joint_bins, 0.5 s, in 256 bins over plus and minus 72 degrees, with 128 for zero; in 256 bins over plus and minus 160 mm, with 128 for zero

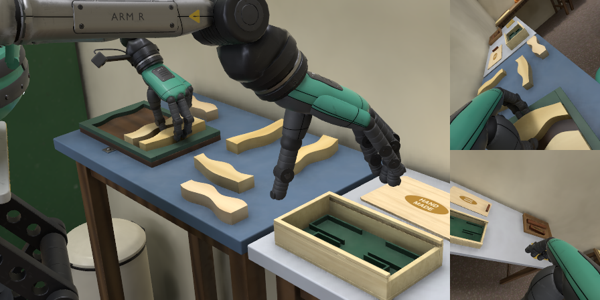R joints 36 113 -38 121 91 -44 23, 413 -420 269, 0 0 -100, 100 0 0, 96, tips 15 -12 123, 21 106 124, 4 106 125, -13 107 122, -28 104 102. L joints -13 58 4 105 91 -61 -62, 379 332 39, 4 -3 -100, -47 88 -5, 37, tips 15 -21 124, 23 -72 125, 6 -72 125, -10 -42 56, -22 -42 51. Torso joints 326. Base. Camera 132 -1086 638, 22 88 -41, 96 -28 -8

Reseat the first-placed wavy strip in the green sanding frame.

128 128 128 128 128 128 128 255 128 128 128 128 128 128 128 128 128 128 128 128 128 128 128 131 127 126 126 129 127 128 61 127 142 131 129 120 129 128 121 130 128 128 128 128 128 128 128 128 128 128
